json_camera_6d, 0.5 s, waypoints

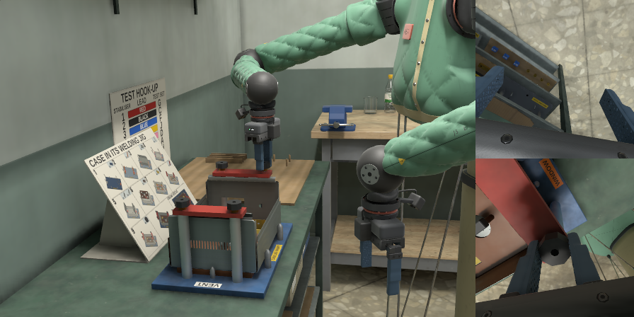R 71 15 1492, 4 97 24, 56 -22 80, 31. L 271 221 1047, 4 97 24, 18 23 -96, 110. Base. Camera 583, -4 -97 -24
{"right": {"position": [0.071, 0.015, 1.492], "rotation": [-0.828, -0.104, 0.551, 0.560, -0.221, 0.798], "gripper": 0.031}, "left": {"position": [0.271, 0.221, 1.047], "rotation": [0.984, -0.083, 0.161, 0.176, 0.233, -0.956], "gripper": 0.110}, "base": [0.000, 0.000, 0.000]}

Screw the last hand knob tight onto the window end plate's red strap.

{"right": {"position": [0.072, 0.016, 1.491], "rotation": [0.109, -0.247, 0.963, 0.993, -0.010, -0.115], "gripper": 0.001}, "left": {"position": [0.271, 0.221, 1.047], "rotation": [0.984, -0.083, 0.161, 0.176, 0.232, -0.957], "gripper": 0.110}, "base": [0.000, 0.000, 0.000]}
